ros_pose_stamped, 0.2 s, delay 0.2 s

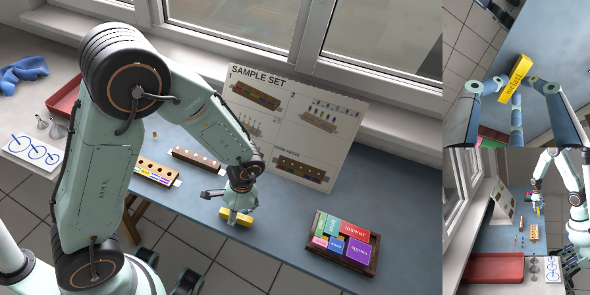R 256 -210 38, -1 0 -100, 100 5 -1, 26, tips 0 -23 147, 15 9 147, -19 11 147. Base. Camera -130 -317 830, 57 24 -78, 41 -91 2
pose: {position: {x: 0.2558, y: -0.2098, z: 0.0375}, orientation: {x: -0.688, y: -0.726, z: 0.002, w: 0.004}}
gripper: {position: 0.0255}
thumb: {thumb_x: 0.0000, thumb_y: -0.0232, thumb_z: 0.1468}
index: {index_x: 0.0145, index_y: 0.0090, index_z: 0.1470}
middle: {middle_x: -0.0191, middle_y: 0.0111, middle_z: 0.1469}
base: {forward: 0.0000, left: 0.0000, turn_left: 0.000}

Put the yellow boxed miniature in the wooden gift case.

gripper: {position: 0.0089}
thumb: {thumb_x: 0.0000, thumb_y: -0.0191, thumb_z: 0.1459}
index: {index_x: 0.0126, index_y: 0.0068, index_z: 0.1462}
middle: {middle_x: -0.0151, middle_y: 0.0091, middle_z: 0.1459}
